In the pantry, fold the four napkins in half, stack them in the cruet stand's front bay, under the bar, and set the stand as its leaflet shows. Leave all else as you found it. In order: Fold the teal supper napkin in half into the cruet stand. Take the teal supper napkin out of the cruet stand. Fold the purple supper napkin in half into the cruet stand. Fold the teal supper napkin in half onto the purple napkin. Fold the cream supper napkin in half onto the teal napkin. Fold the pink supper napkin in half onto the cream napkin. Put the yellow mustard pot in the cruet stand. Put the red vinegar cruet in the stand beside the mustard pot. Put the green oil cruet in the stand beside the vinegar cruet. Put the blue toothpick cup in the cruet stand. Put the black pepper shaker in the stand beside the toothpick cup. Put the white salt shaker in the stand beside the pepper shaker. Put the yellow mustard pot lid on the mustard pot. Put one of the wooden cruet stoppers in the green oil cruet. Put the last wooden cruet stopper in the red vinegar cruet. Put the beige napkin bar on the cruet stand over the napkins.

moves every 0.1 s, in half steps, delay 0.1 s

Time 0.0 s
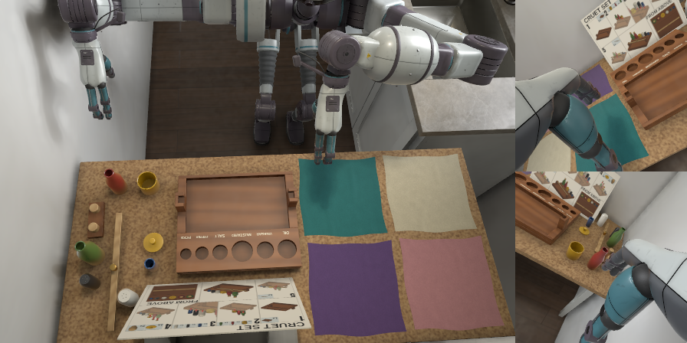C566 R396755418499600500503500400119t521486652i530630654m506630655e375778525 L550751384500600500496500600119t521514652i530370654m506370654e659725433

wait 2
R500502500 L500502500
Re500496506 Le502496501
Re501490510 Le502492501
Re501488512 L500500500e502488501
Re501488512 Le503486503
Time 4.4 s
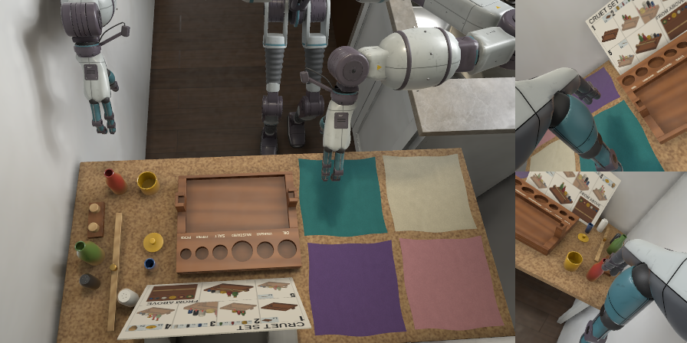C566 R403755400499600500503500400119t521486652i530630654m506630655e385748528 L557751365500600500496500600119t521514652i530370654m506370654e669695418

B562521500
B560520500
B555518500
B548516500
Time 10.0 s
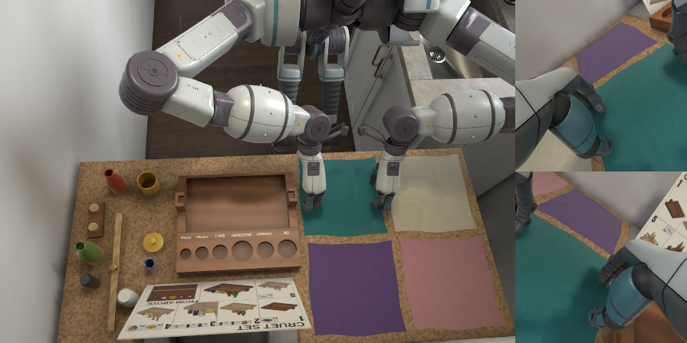C566 R550797360500600500502500400051t521522653i530593654m506593654e443694385 L600797361500600500497500600050t521477653i530407655m506407654e713722404

hold
R500506500 L500504500
R500512500 L500512500
R500518500 L500518500
R500518500 L500518500
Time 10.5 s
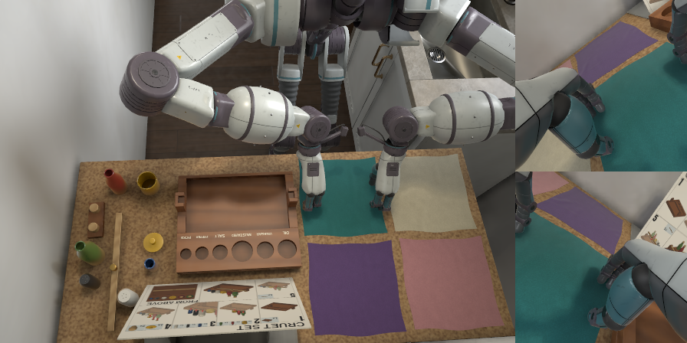C566 R550799360500600500502500400051t521522653i530593654m506593654e443696384 L600799361500600500497500600050t521477653i530407655m506407654e713724404

R500514500 L500514500
R500508500 L500510500
R500506500 L498506500
L498506500
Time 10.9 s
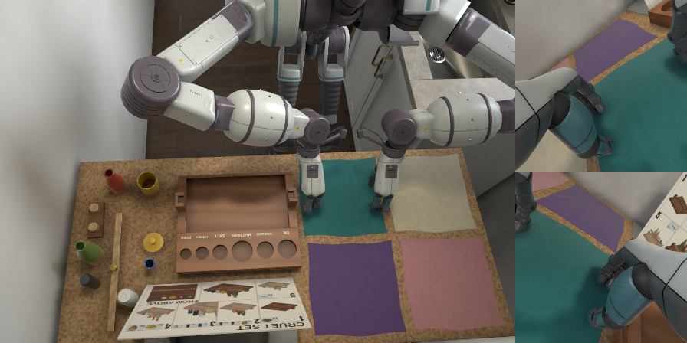C566 R550801360500600500502500400051t521522653i530593654m506593654e444697383 L600801361500600500497500600050t521477653i530407655m506407654e713725403

R500506500 L500506500
L500506500
Rm500501500 L500508500
R500506500t500501500
L502506500
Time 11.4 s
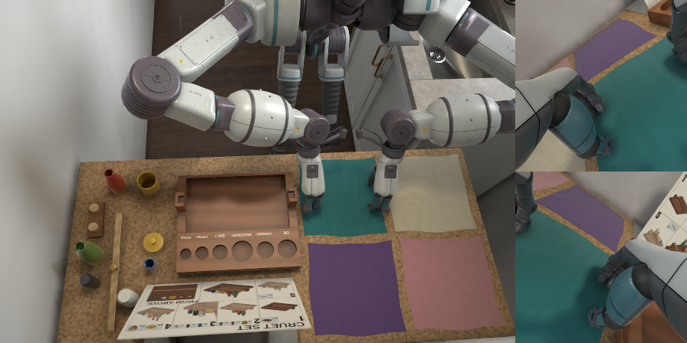C566 R550801360500600499502499400051t521522653i530594654m506593654e444697383 L600802361499600500497500600050t521477653i530407655m506407654e712726403

hold
Rm500500501
Ri500499501
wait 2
R500508500
Rt500504500i500495500m500497500 Lt500496500i500504500m500503500
Rt500505500i500493500m500495500 Lt500495500i500505500m500505500
R500506500t500505500m500495500
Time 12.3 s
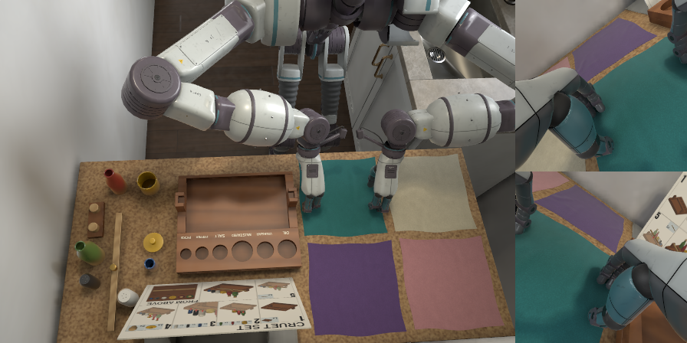C566 R550801359500600499502499400046t521525653i529592655m506591655e444697383 L600802361499600500497500600048t521477653i530408655m506409654e713726403

Rt500505500i500492499m500495500 Lt500494500i500506500m500505500
Rt500505500i500496499m500495500 Li500506500m500504500
Rt500505500m500495500 L500506498m500505500
Rt500505500m500495500 Lt500493499i500507499m500505500
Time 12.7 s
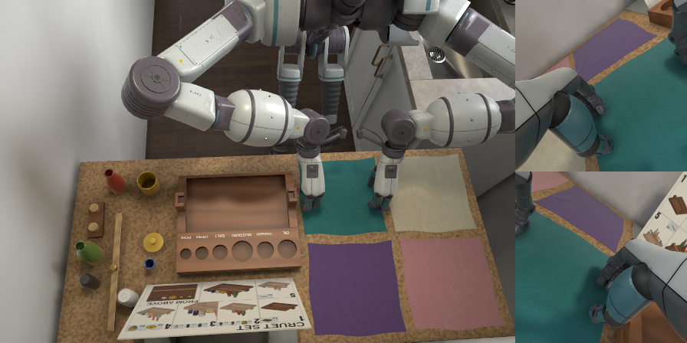C566 R550801360500600499502499400037t521529654i529588655m506585655e444697383 L600802361499600500497500600041t521475654i530413655m506415654e713726403

Rt500506500m500494500 Lt500493499i500507499m500504500
Rm500494500 L501504498i500506500m500505500
Rt500507500m500494500 Lt500493499i500504500m500505500
Rt500502499m500494499 L501506498t500494500i500504500m500505500
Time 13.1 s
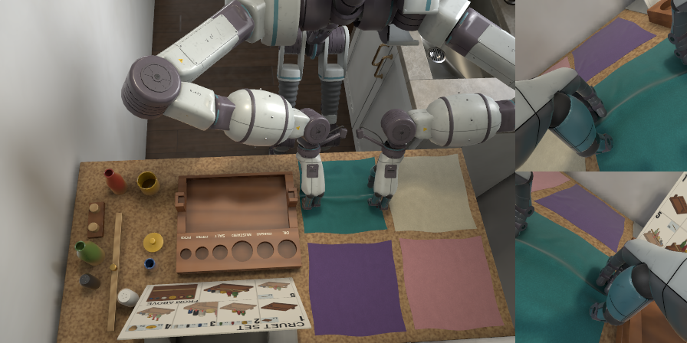C566 R550801360500600500503500400032t521531654i529587655m506579655e444697383 L600802361499600500497500600030t521471653i530420655m506421654e713726403

Rm500494500 Lt500495500i500505500m500505500
R498506499500500500500m500494500 Lt500495500m500505500
Rm500495500 Lt500494500i500505500m500505500
Rm500494500 Lt500493500i500505500m500505500
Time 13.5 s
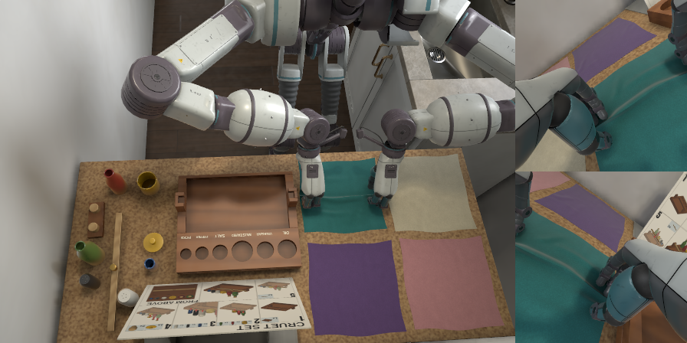C566 R550801360500600500503500400027t522532653i529587655m506573655e444697383 L600802362499600500497500600022t521469654i530425655m506427654e713726403

R500506500t500506499i500497500m500497499 Lt500497500i500505500m500505500
R500508500t501519495i500488497m500494497 Li500505500m500505500
Rt503531490i500480494m501490495 Lt500498499i500506500m500505500
Rt503530489i500478493m501490495 Li500506500m500505500
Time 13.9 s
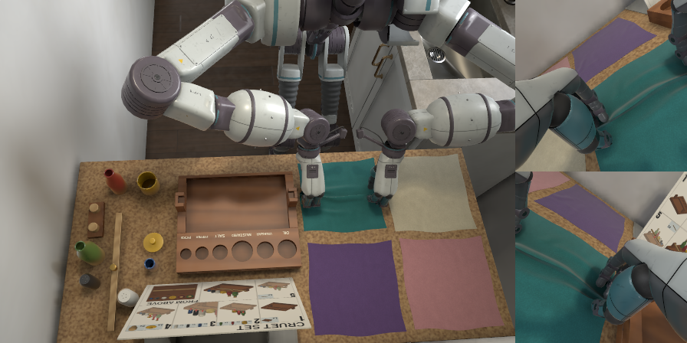C566 R550802360500600500503500400001t523550649i529576652m506566652e444698383 L600802362499600500497500600016t521469654i530432655m506433655e713726403

Ri500486496m500492497 Li500506500m500505500
Rt501513495i500491498m500493498 L500504498i500507499m500505500
R500504498t501513495i500490498m500493498 Lt501482496i500509496m500503498
R498506499t501515494i500489496m501492497 L500506498t503469491i499516492m500507495
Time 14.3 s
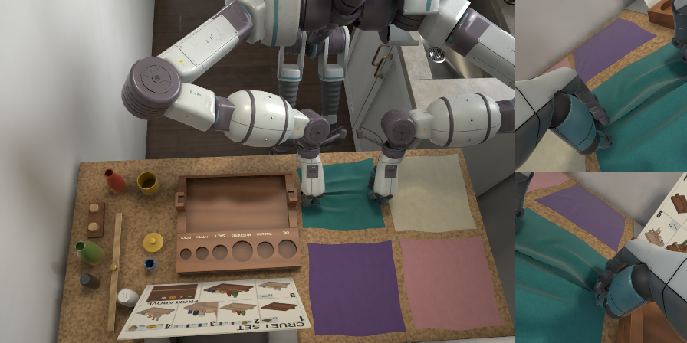C566 R550802360500600500503500400000t524557647i530570651m506562652e444698383 L600802361499600500497500600005t521465653i530441654m506439654e713726403

Rt502516493i499487495m501491496 Lt504462486i499519490m501510494
Rt502517493m501491497 Lt504471489m501508496
Ri499486495m500490496 L502504500
L502506500t504473489i499519491m500506497
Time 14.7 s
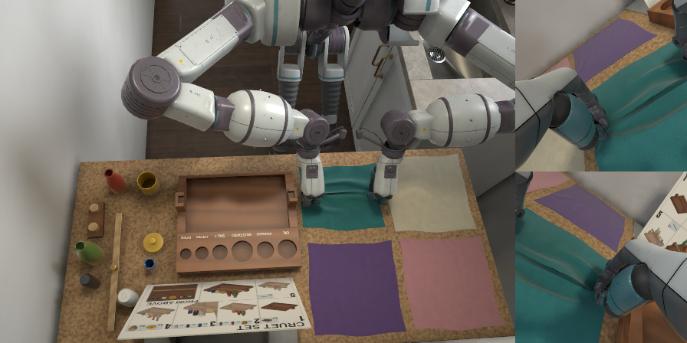C566 R550802360500600500503500400000t524557648i529570652m506561653e444697383 L600802361500600500497500600000t521453651i529442653m507444651e713726403

R500508500t502518491i500485494m500490495 Lt505473488i499520490m500507497
Rt502519492i500484494 Lt505472488
Rt502519491m502491496 L500506498
R498506500t502519491
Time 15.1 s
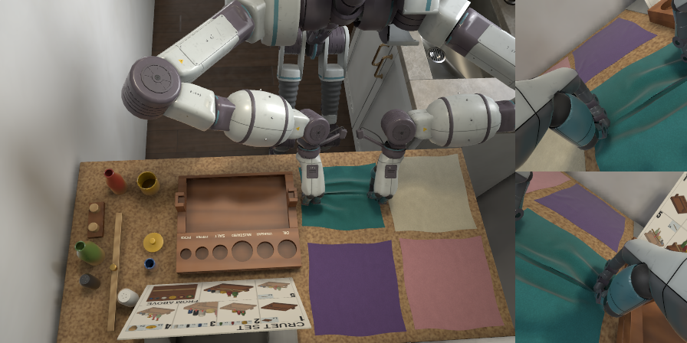C566 R550802360500600500503500400000t524558648i531570653m505557652e444697383 L600802361499600500497500600000t521453651i530442653m507446651e713726404

Rt502520491i498483493
R500506498m501492496
hold
hold
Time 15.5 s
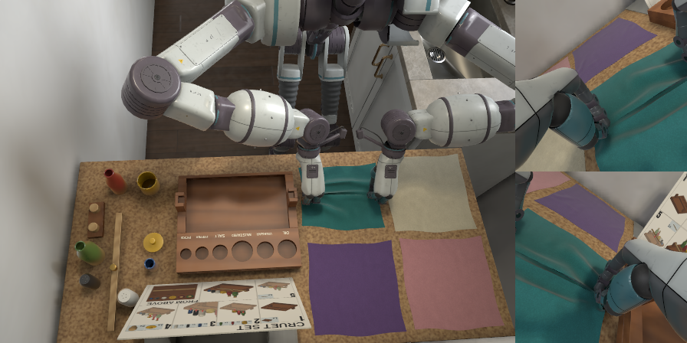C566 R550802360500600500503500400000t523558649i529571653m505557652e444697383 L600802361500600500497500600000t521453651i530442653m507446651e713726403

Rt502521490i500482493
hold
Ri500481492
hold
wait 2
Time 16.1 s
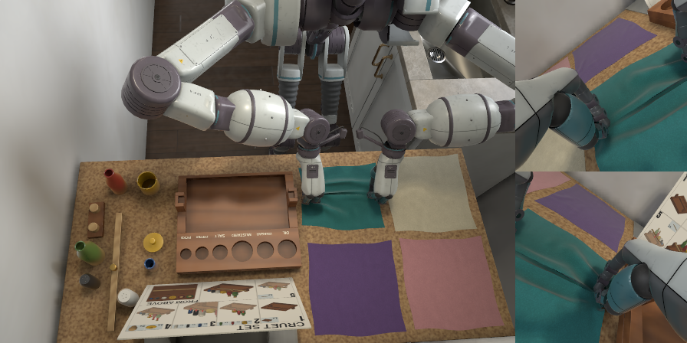C566 R550802360500600500503500400000t524558649i530571653m505555652e444697383 L600802361500600500497500600000t521453651i530442653m507446651e713726403

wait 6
R498506499
hold
hold
hold
R500502498 L500502498
R500496498 L500498498
R498488499 L500488498
R498478500 L500476500t504471488
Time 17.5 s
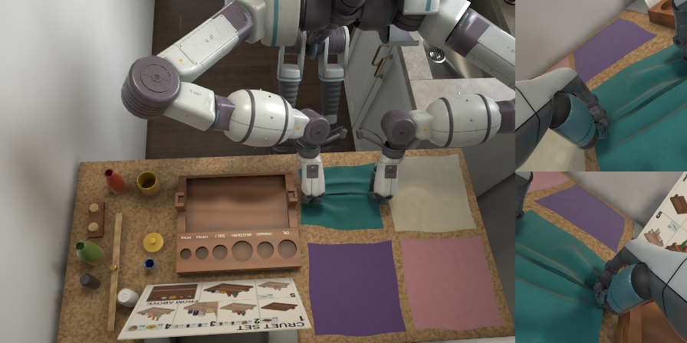C566 R550801360500600500503500400000t523559649i530571654m506551650e443696384 L600801361500600500497500600000t521453651i530442653m507446651e713726403

R500466502 L500464502
R500458502 L500458502
R500458500 L500458500e498472500
R500474500 L500474500i498519490m500502497
